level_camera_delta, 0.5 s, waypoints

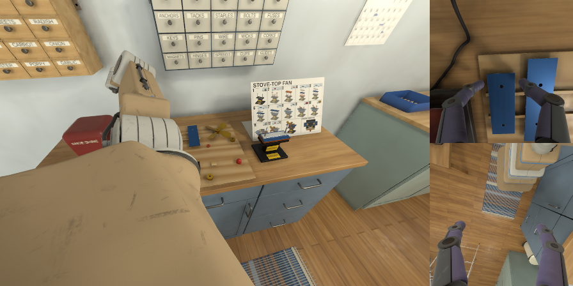R 330 266 -133, 0 100 0, -42 0 91, 126, tips 0 -74 146, 0 74 147. L -367 482 634, -2 99 10, 98 0 19, 63, tips 0 40 146, 0 -39 147. Base. Head 65 42. Camera 521, 0 67 74, 100 0 0

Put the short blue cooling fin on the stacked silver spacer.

R500500500i500500500 L500512498499500500501t500500500i500499500 B500500499
